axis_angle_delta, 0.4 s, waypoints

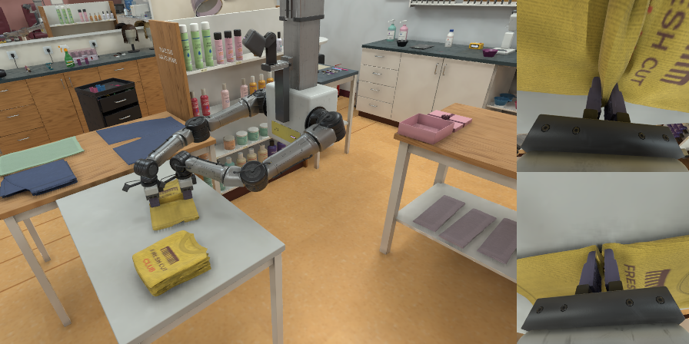R 714 -141 17, 1 0 -100, -27 -96 -1, 9. L 577 -101 17, 1 0 -100, -28 -96 0, 9. Base. Camera 989 1085 831, -48 -71 -51, -81 58 -5

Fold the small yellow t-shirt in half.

right position: -0.2 -0.1 2.0; rotation: -0.44 0.90 0.02 0.2; gripper: 0.4
left position: -0.2 0.0 1.8; rotation: 0.39 0.91 0.13 0.2; gripper: 0.5
base: 0.0 0.0 0.0
